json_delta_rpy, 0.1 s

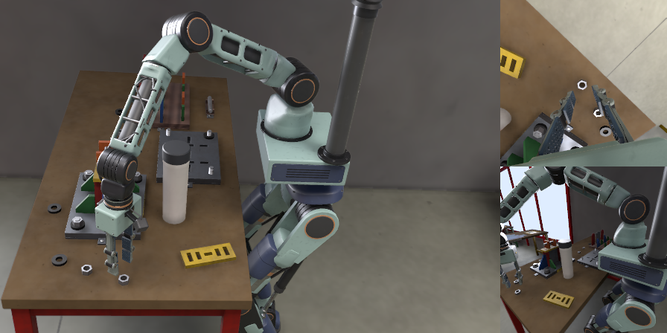R 466 364 818, 0 -1 -100, 54 84 -1, 42. Base. Camera 347 1422 1839, -13 -82 -56, -99 9 10

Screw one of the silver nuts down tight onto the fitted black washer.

{"arm": {"position": {"x": 1.0, "y": 2.1, "z": -5.1}, "rotation": {"roll": 0.3, "pitch": 0.2, "yaw": 0.4}}}
